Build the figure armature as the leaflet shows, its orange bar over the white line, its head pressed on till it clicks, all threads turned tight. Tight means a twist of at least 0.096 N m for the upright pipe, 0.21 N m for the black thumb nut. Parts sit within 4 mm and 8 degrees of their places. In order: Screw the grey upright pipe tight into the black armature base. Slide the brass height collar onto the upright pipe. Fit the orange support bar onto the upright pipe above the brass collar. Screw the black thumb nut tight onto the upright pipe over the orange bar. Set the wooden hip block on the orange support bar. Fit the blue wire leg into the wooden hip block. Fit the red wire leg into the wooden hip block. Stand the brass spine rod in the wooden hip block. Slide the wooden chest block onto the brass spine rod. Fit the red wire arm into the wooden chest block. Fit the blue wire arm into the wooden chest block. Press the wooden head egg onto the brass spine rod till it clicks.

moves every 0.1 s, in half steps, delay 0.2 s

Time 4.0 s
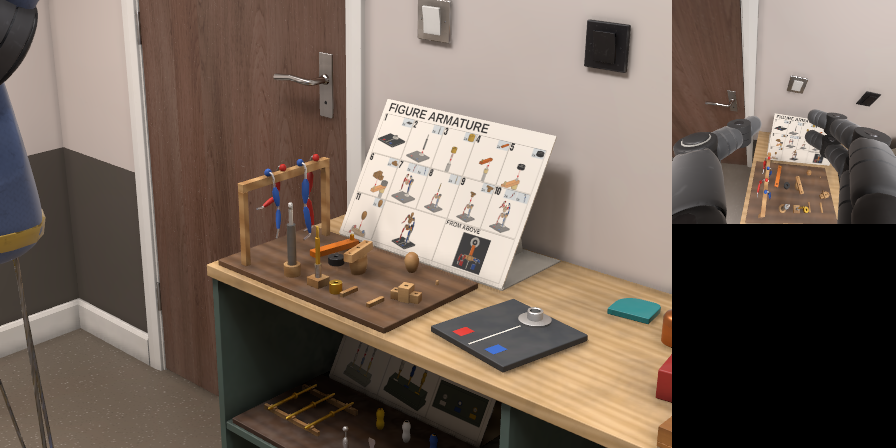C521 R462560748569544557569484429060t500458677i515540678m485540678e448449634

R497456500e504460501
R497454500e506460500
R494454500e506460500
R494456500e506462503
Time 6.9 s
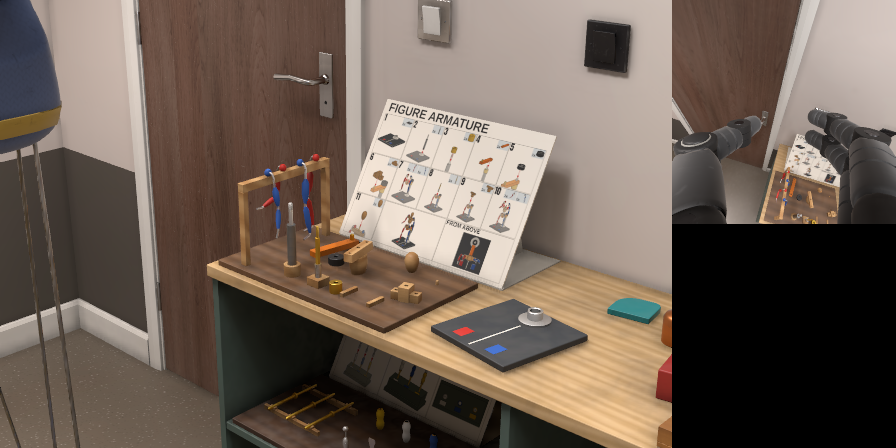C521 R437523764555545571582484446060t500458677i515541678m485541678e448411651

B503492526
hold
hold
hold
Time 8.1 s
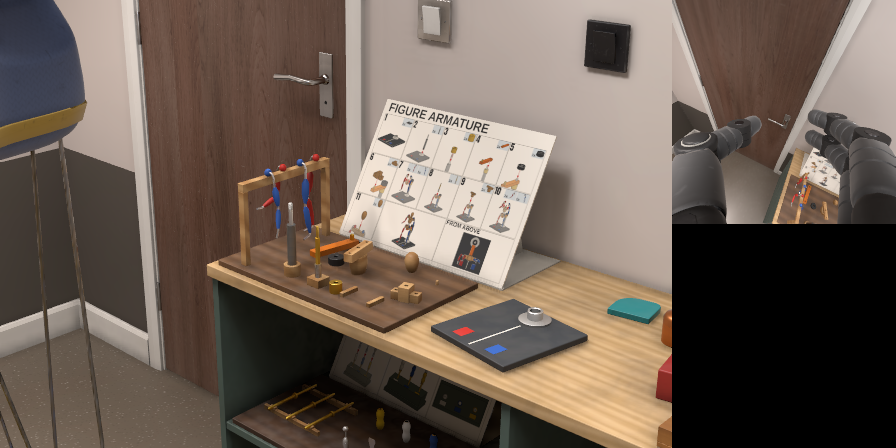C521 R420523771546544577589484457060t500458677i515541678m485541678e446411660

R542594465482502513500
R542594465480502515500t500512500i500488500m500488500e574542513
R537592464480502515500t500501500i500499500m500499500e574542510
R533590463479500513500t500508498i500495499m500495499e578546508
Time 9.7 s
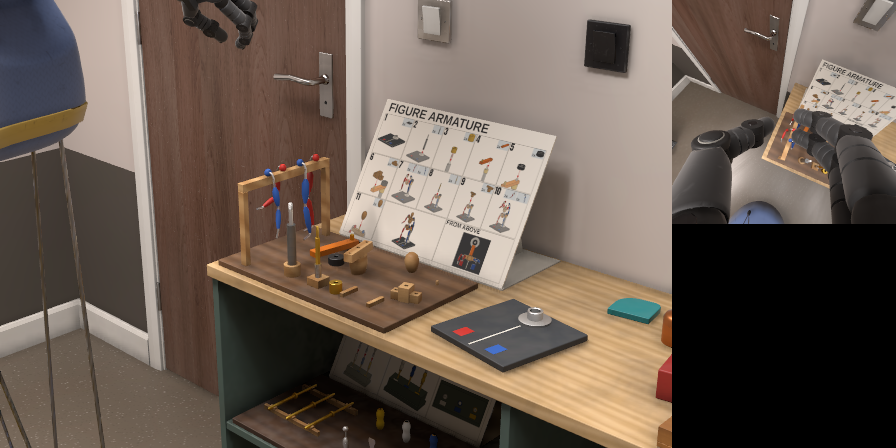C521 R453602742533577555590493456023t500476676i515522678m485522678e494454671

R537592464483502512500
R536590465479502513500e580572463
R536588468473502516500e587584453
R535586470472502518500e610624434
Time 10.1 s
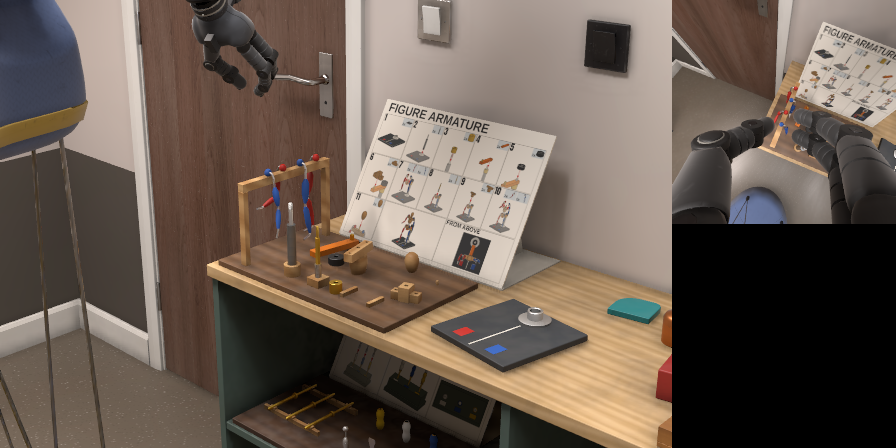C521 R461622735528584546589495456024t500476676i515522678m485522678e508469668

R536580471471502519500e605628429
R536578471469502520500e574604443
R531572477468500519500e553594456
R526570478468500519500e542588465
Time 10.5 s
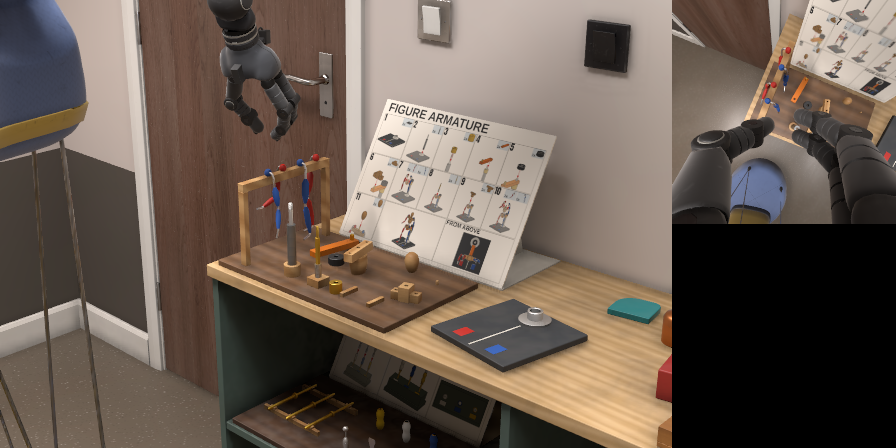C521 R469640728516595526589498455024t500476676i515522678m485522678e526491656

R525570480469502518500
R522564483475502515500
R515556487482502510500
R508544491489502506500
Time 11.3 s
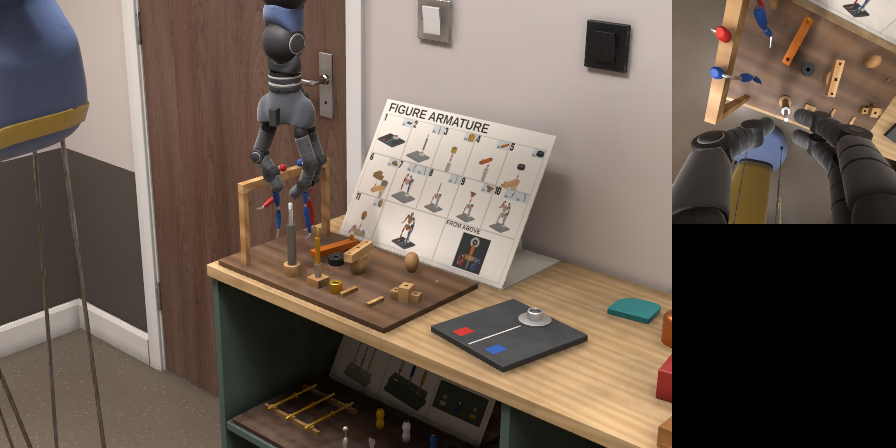C521 R476662722500600500589500455024t500476676i515522678m485522678e531511654

R497498500
hold
hold
hold
R496526499
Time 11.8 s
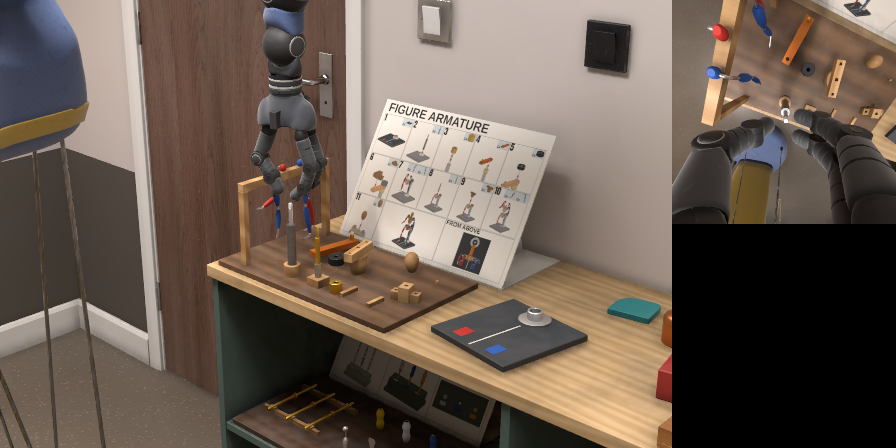C521 R476663722500600500589500455024t500476676i515522678m485522678e531512654

R494556497
R494570497
R496562499500500500500e505580489
R496550499
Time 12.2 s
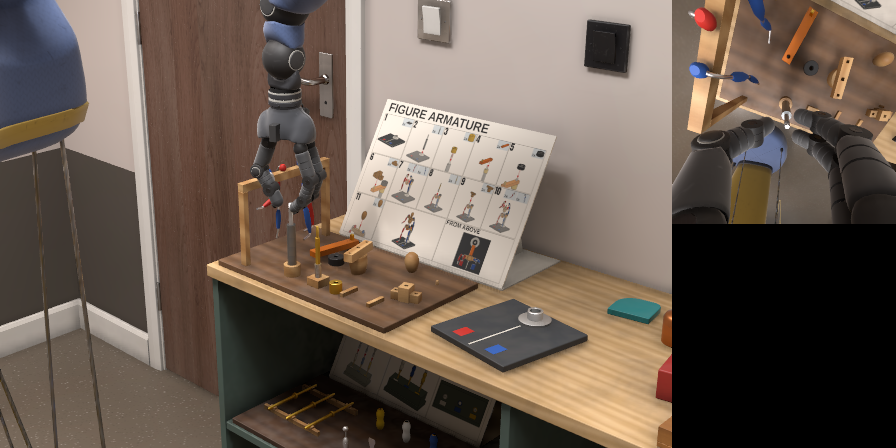C521 R475671721500600500589500455024t500476676i515522678m485522678e530516655

R499540496
R496524499
R496512499
R497504500
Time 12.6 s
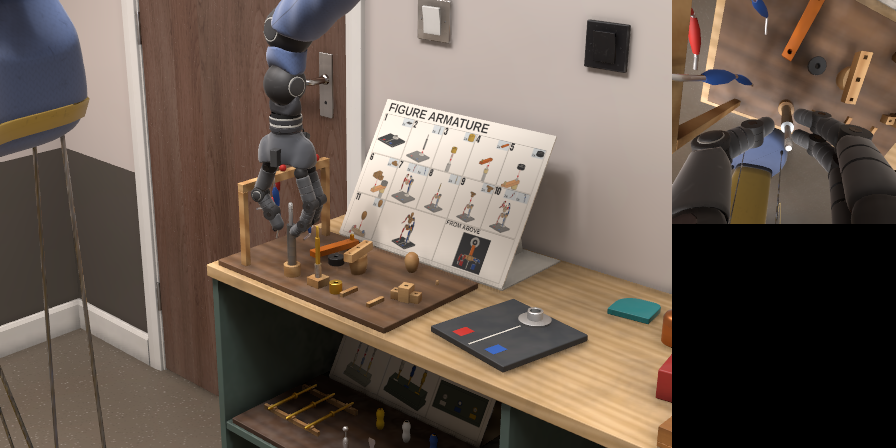C521 R475682721500600499589500455024t500476676i515522678m485522678e530530654

hold
hold
hold
Rt500510500i500491500m500491500
hold
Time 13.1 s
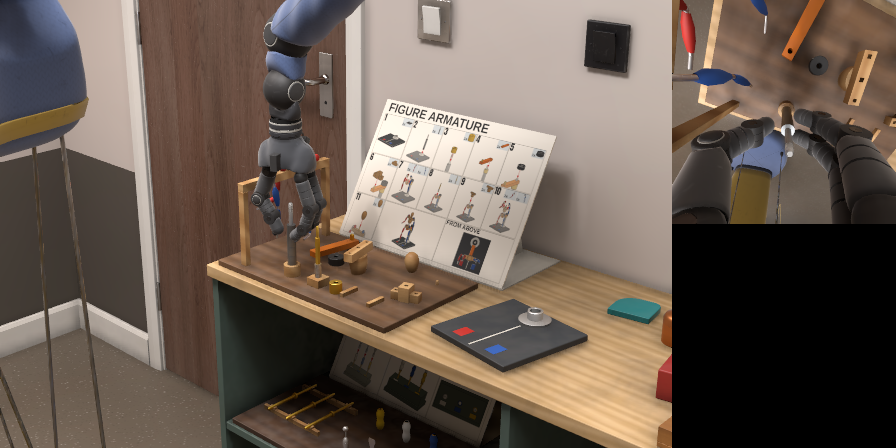C521 R475682721500600500589500455024t500476676i515522678m485522678e530530654

hold
Ri500496500m500496500
Rt500502501i500497500
Rt500503501i500496500m500497500
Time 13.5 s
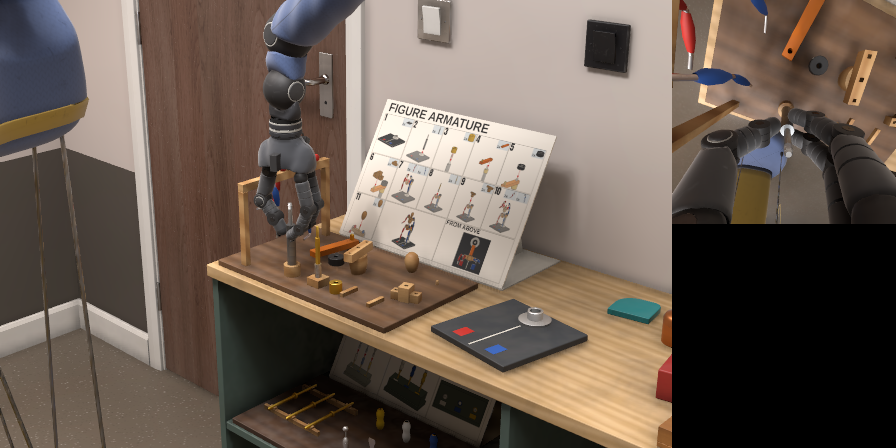C521 R475682721500600500589500455006t500485677i515514679m485514678e530530654

Rt500504500i500495499m500496499
Rt500505500m500495499
Rt500505498i500495498m500494498
Rt500505497i500495497
Rt500505495m500494497
hold
R497496500
R497486500
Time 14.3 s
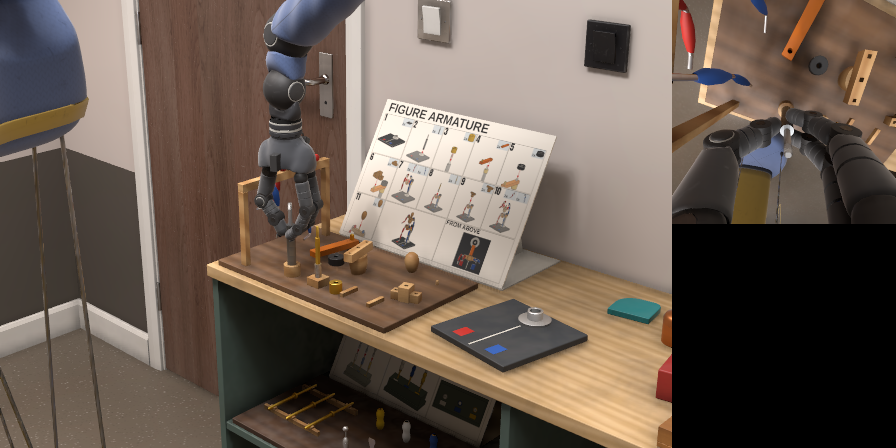C521 R475683721500600500589500455004t500485676i515511678m485512678e530530654

R497478500
R497472500
R497470500
R497474500
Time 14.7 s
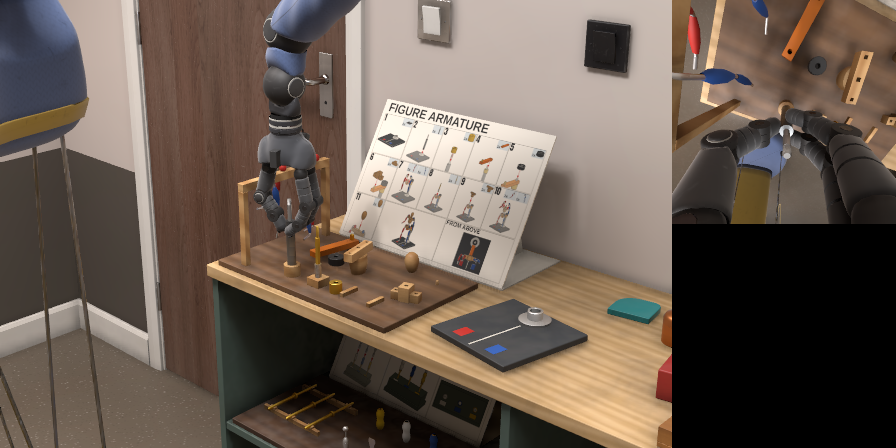C521 R475679721500600500589500455004t500485676i515511677m485511677e530528654

R497482500
hold
hold
hold
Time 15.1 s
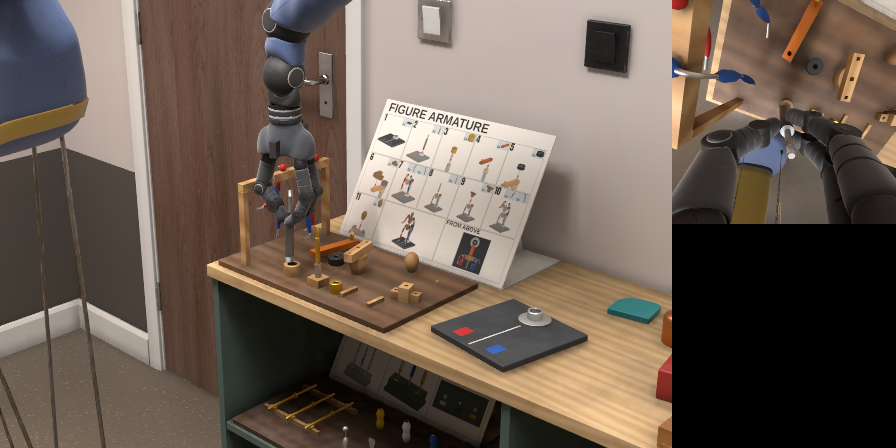C521 R475676721500600500589500455004t500485676i515511677m485511678e531526653

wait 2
R507452493
R517410488
R527390487
R531402480e522432460
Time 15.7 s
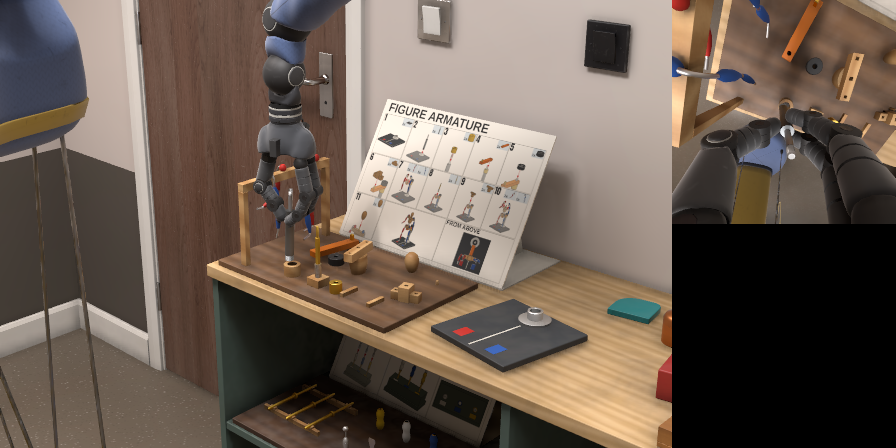C521 R475673721500600500589500455004t500485676i515511677m485511678e532524652

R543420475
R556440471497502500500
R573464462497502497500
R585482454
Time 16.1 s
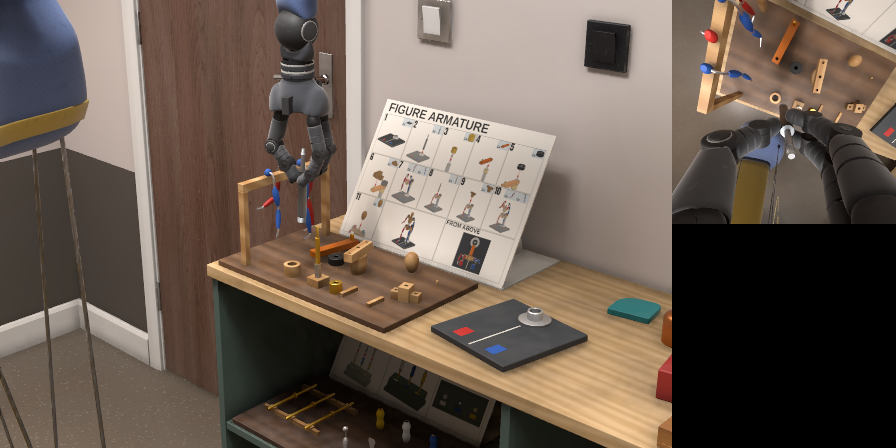C521 R483653717500600500589500455004t500485676i515511677m485511678e537510643

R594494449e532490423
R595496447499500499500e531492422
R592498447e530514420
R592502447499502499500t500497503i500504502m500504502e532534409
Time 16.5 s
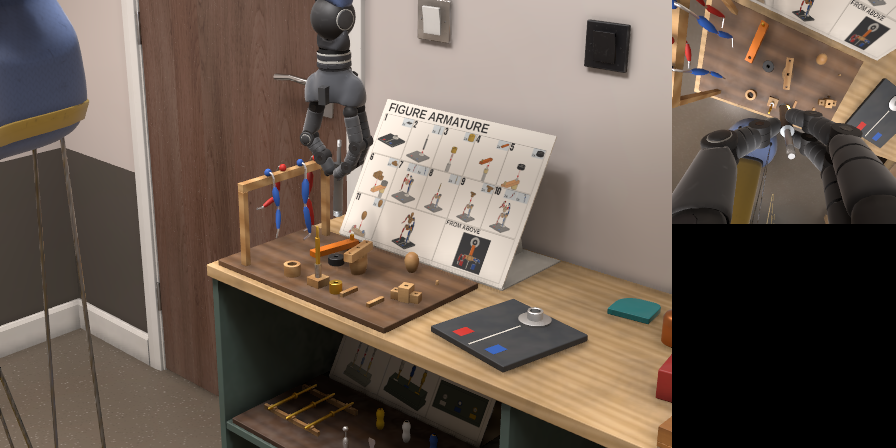C521 R500649708501600499589499454003t500486675i515511677m485511677e544505628

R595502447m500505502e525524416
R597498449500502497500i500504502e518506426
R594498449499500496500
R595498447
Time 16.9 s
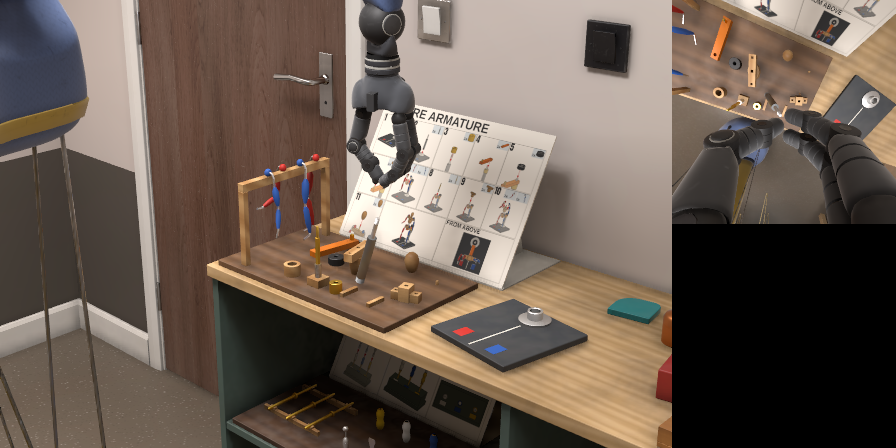C521 R521650697501600499588499453001t500487676i515511678m485511678e550508609

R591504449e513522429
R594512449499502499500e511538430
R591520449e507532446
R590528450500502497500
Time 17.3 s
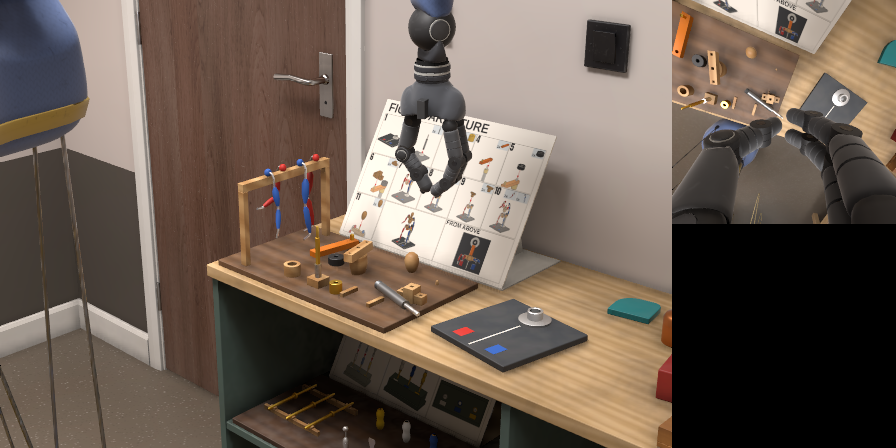C521 R543651684502600498588497453004t500486677i515512678m485512678e553511591

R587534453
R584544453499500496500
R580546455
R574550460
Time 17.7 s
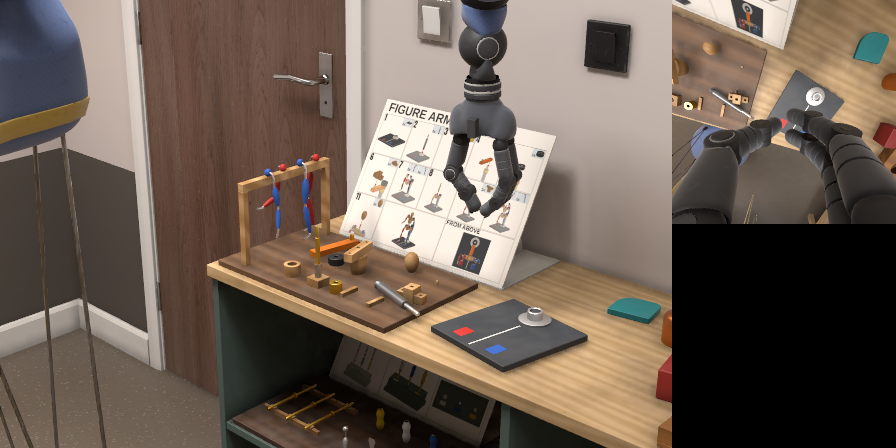C521 R560657675502600498588497452004t500486677i515512678m485512678e554514584

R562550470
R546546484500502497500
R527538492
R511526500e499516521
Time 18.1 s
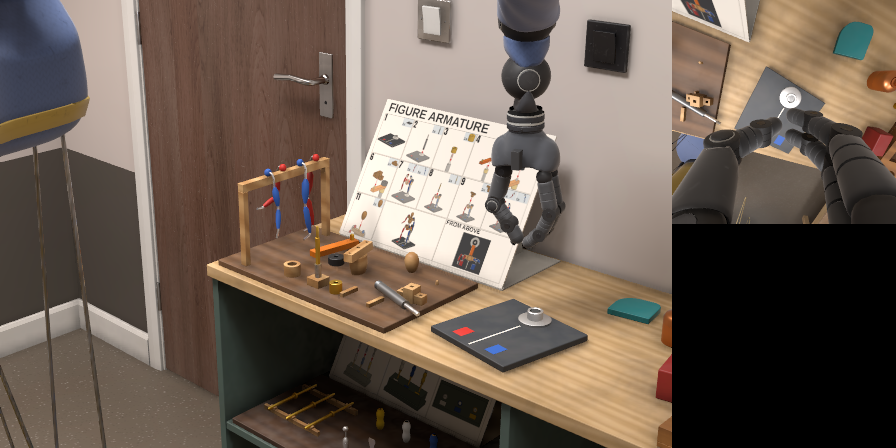C521 R578669667503600497588496452004t500486677i515512678m485512678e554521582

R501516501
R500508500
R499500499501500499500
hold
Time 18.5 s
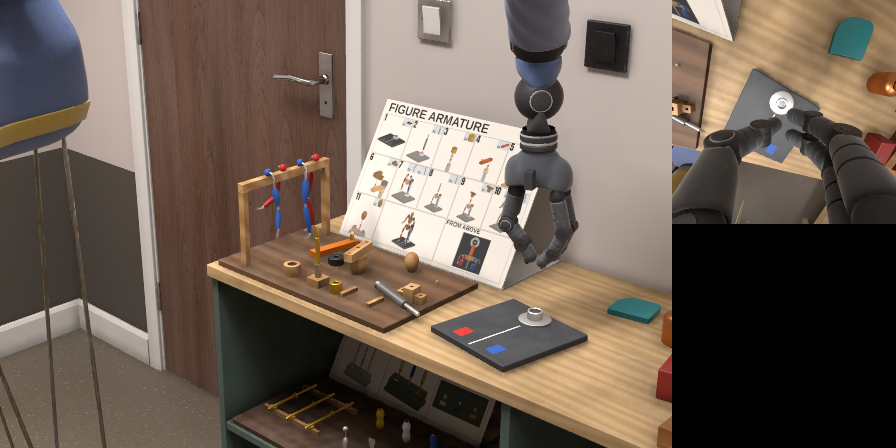C521 R581675666504600497587495452004t500486677i515512678m485512678e554523584

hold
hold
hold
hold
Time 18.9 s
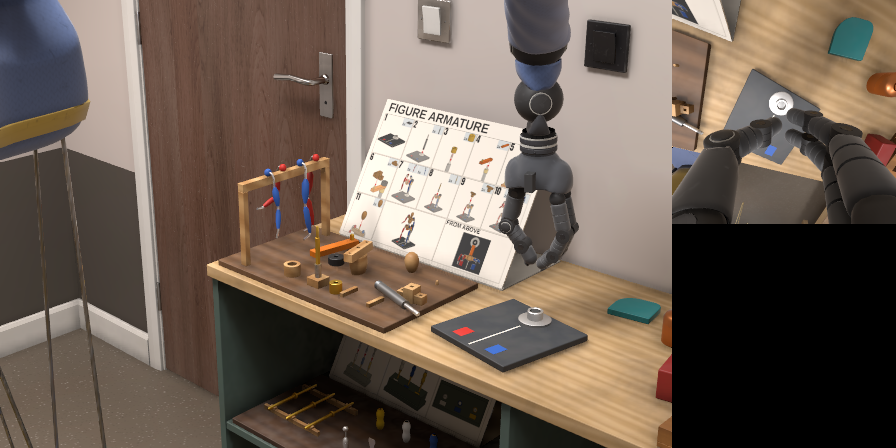C521 R581675666504600497587495452004t500486677i515512678m485512678e554523584

R497496500
hold
hold
R497496500
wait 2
R468500516501530499500t500492500i500508500m500508500
R437506531503560500500t500489500i500512500m500512500
R419510541504574501500
R422510541504576499500t500494500
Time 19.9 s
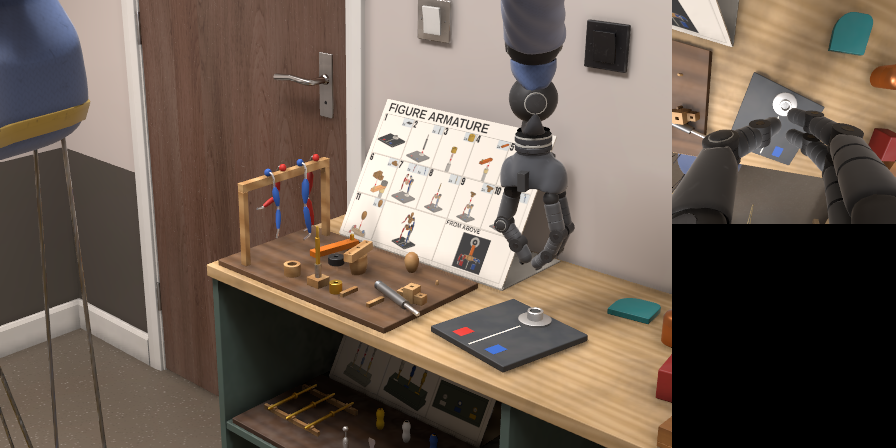C521 R577676669504600497580495440011t500483677i515515678m485516678e554524584

R422508541504576499500
R422508538504576501500e495530526
R422508538504576501500
R422508538503576500500
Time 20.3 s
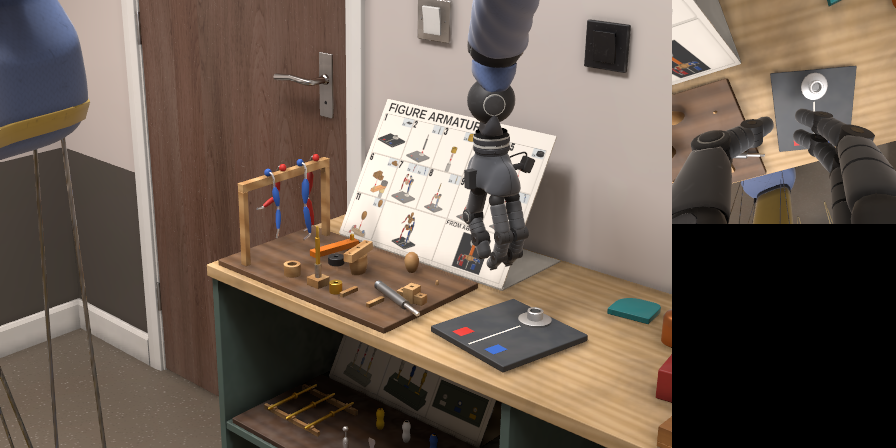C521 R559678678503600498530497405027t500474677i515524678m485524678e553532589

R422506538503576500500
R422508538504574501500
R422508538503574503500
R422508538501576501500e488534536
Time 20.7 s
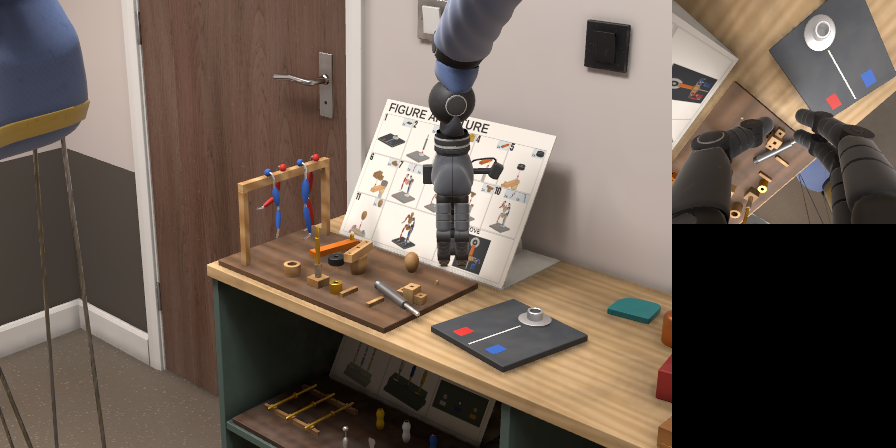C521 R545680685502600498482499402027t500474677i515524678m485524678e552537593

R424508538501576501500e487532540
R424508538501574501500
R429514534501568501500
R440518531503558500500
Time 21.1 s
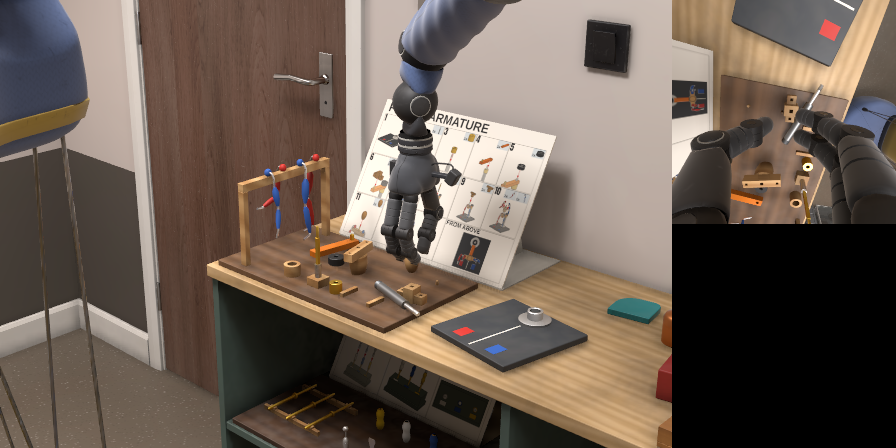C521 R530683694501600499434499425027t500474677i515524678m485524678e549544601

R455524521501544501500
R471524513500528500500
R483520506500514500500
R493514502
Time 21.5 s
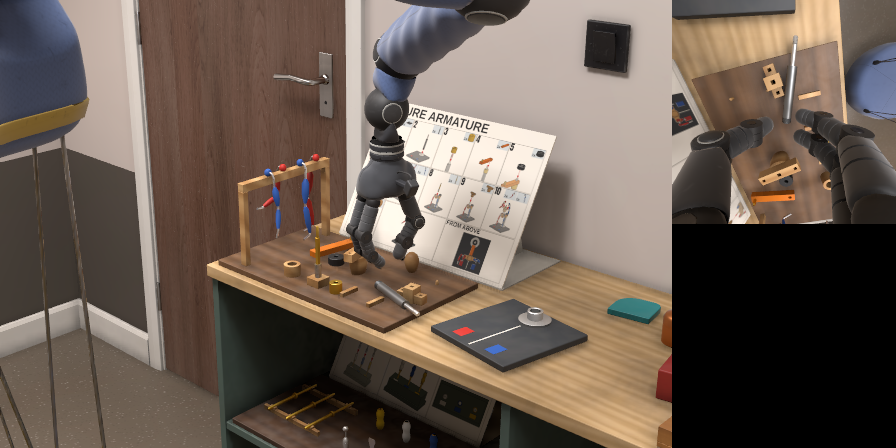C521 R518688700500600499410499457027t500474677i515524678m485524678e546553608

R497508500
hold
hold
hold
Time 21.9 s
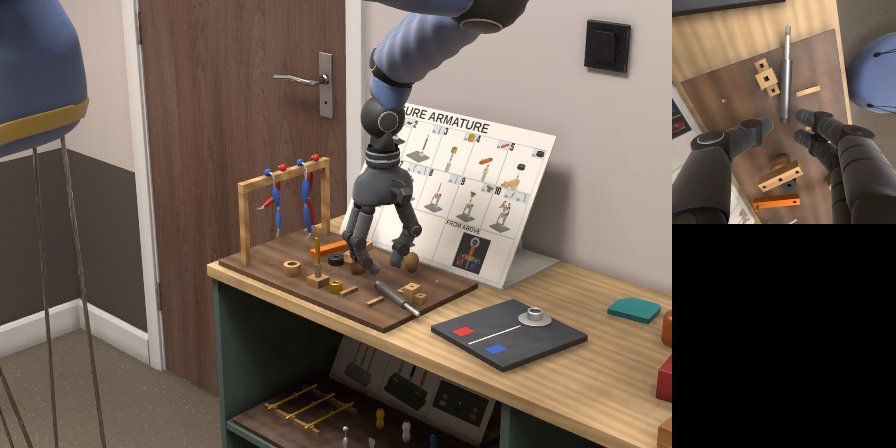C521 R518691700500600499409499459027t500474677i515524678m485524678e545555608

hold
R497520497500498500500t500501500i500499500m500499500
R497544494501496501500
R497548494
R499536496500498500500
R496522499
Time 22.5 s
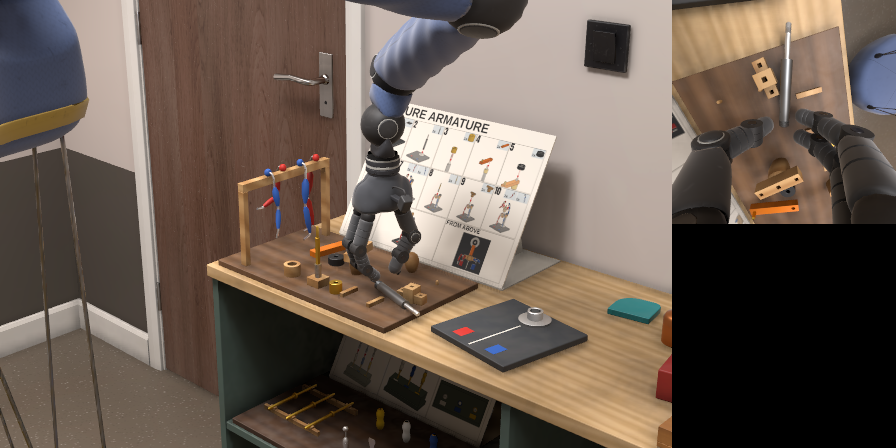C521 R517695700499600499410499457026t500475677i515524678m485524678e544557609

R497512500
hold
hold
hold
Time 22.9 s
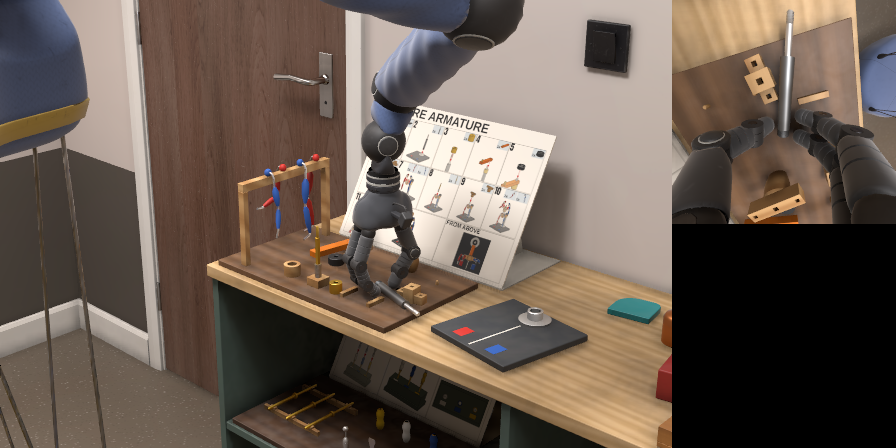C521 R517701699499600499410499456025t500476677i515523678m485523678e543560609

R497498497
Re501496501
R499496499
hold
hold
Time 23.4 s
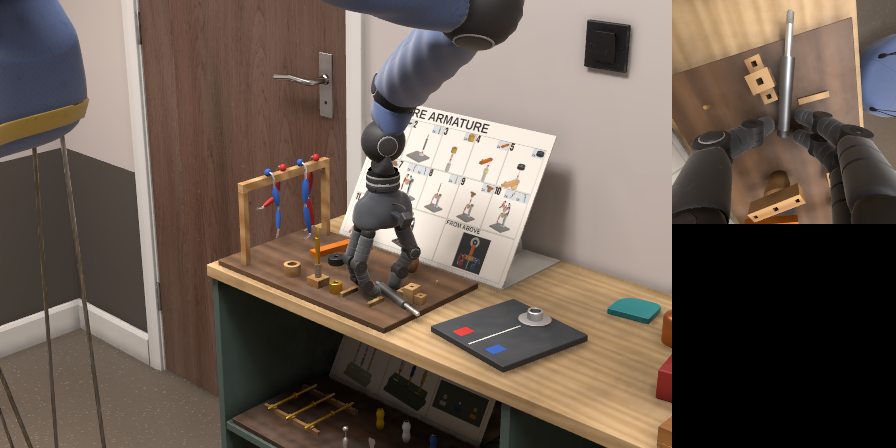C521 R517701699499600499410499456025t500476677i515523678m485523678e543560609

hold
Rt500505500i500495500m500495500
hold
Rt500506500i500495500m500495500
Rt500505500i500495500m500495500
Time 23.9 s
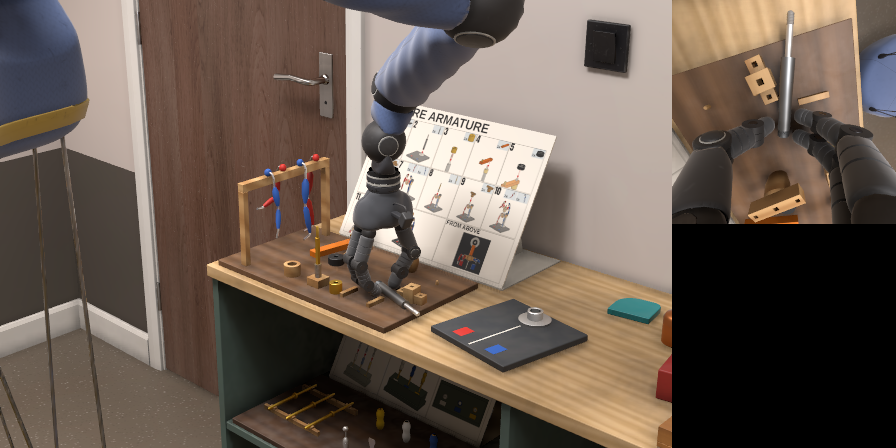C521 R518701699499600499410499456021t500477677i515521678m485521678e544560610

Rt500505500i500495500m500495500
Rt500501500i500495500m500495500
Rt500503499i500498499m500498499
Rt500507497i500496498m500497498
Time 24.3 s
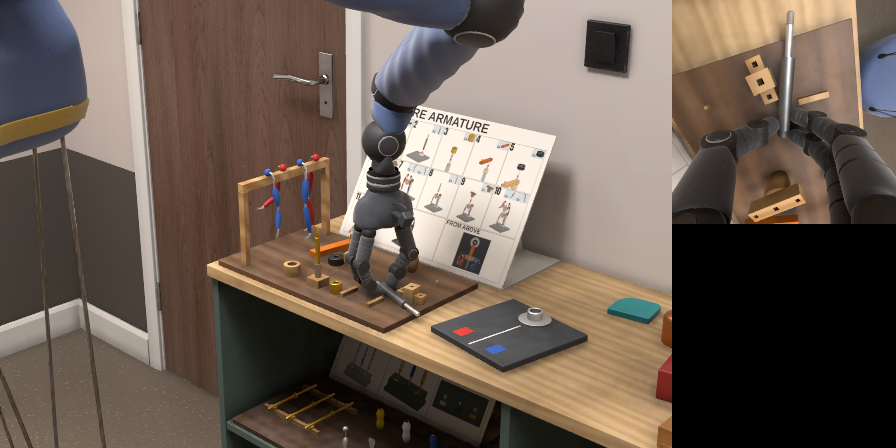C521 R518701699499600499410499456013t500482677i515517679m485517679e544560610

Rt500510495i500494497m500495497
R497498500t500510496
Ri500493498m500493498
Ri500493497
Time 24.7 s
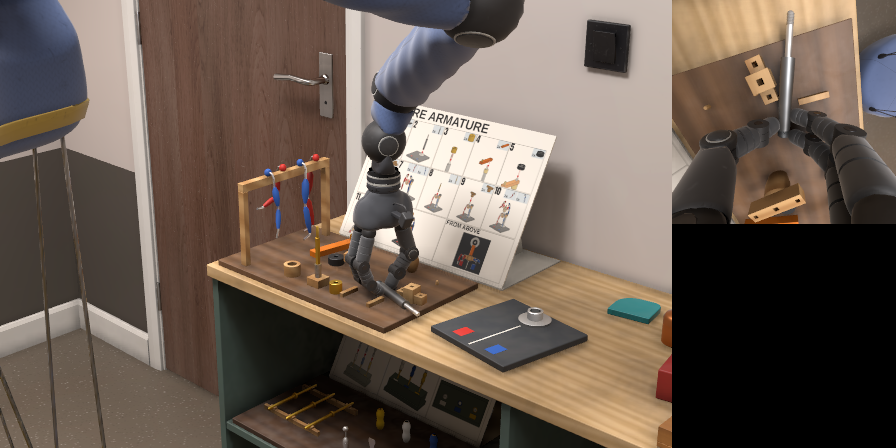C521 R518701699499600499410499456011t500483676i515517678m485517678e544560610

hold
hold
R492496509
R488496519
R484496529
